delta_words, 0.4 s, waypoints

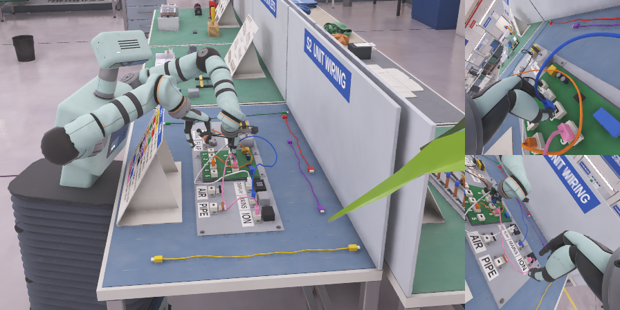R -100 606 1410, 4 100 1, 90 -4 43, 19, tips 13 17 105, 13 61 105, 5 36 62. L -11 799 1751, 0 100 0, 9 0 -100, 8, tips 13 -25 105, 13 -53 106, 6 -37 54. Base. Camera 1660, -1 42 91, 100 2 0

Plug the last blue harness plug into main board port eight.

R up 1 away 1 close 1t500500500i500500500m500500499 L down 6 ccw 1 close 8t501491498i501510497m500500500 B500500499
